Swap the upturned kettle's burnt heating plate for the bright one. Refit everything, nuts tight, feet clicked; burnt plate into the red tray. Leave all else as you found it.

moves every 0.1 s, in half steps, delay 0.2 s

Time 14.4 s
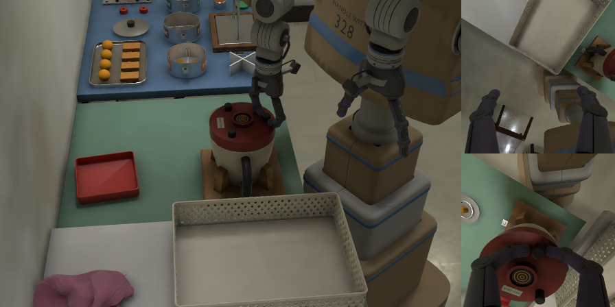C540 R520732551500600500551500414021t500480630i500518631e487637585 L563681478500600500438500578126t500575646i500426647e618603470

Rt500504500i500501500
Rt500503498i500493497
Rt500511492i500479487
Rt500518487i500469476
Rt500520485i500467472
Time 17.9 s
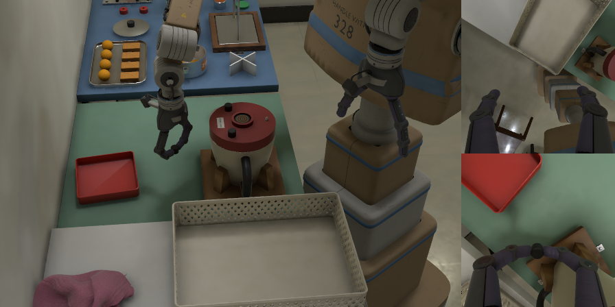C540 R465754546500600501552499585013t500483630i500513630e480655590 L563681479500600500438500578126t500575646i500426647e619603469

R504566502
R506542500
R506520500
hold
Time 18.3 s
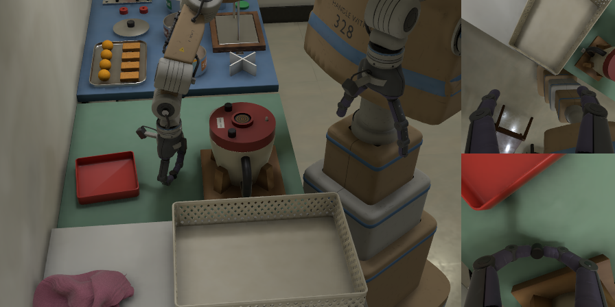C540 R463774546500600500538500593013t500483630i500513630e484671586 L563681479500600500438500578126t500575646i500426647e619602469

hold
hold
Rt500504498i500494497
Rt500500499i500499500
R502494502t500498500i500502500
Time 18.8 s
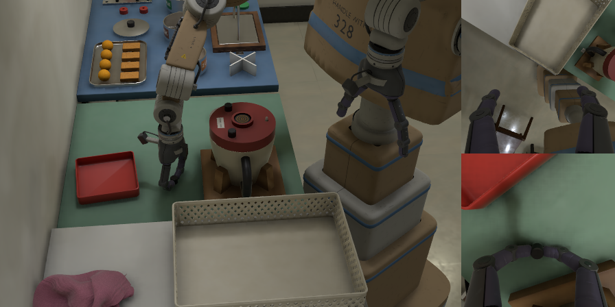C540 R464776545500600500538500593013t500483630i500513630e485673585 L563681479500600500438500578126t500575646i500426647e619602469

Rt500496500i500504500
R502494502t500490501i500512500
R502490502t500487500i500515499
R502468502t500492500i500511500
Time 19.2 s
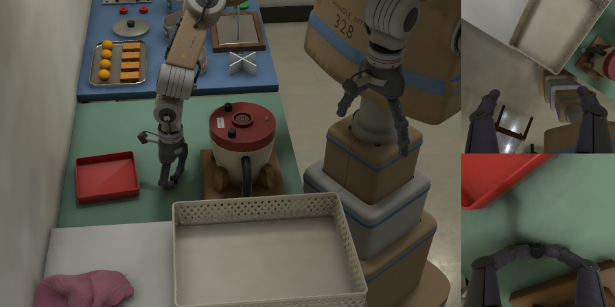C540 R463776545500600500538500592018t500481630i500515631e485673585 L563681479500600500438500578126t500575646i500426647e618602469

R504444502t500498500i500505500
R506418504t500501500
R508402506
R514398509502502498500
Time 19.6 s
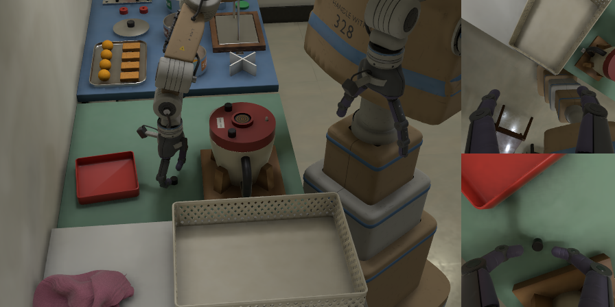C540 R464770545499600499538501593041t500470630i500528631e483668587 L563681479500600500438500578126t500575646i500426647e618602469

R519394511
R523394511502504500500 L502498502
R525396513
R531402516500502498500
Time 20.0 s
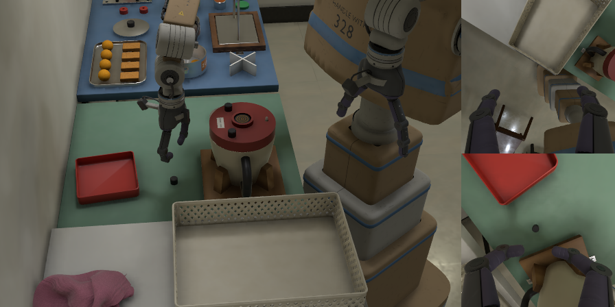C540 R465751546499600500539501592040t500471630i500528631e478653594 L563681479500600500438500578126t500575646i500426647e618602469

R541406520500504498500e509428524
R560428531502504498500e509436526
R580454540502504498500e509448528
R592478545502504498500e503470526
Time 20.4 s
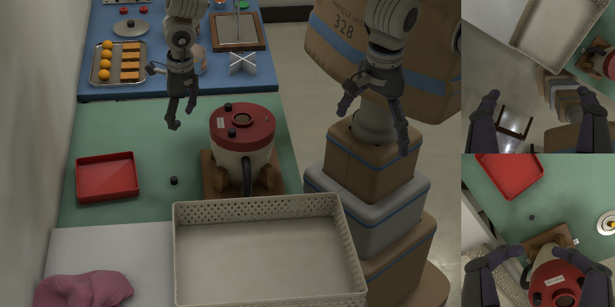C540 R472727549499600499541502591040t500471630i500528631e478638601 L563681479500600500438500578126t500575646i500426647e618603469

R592496547e499490516
R576504538502502498500e498498508
R557504527
R531500516
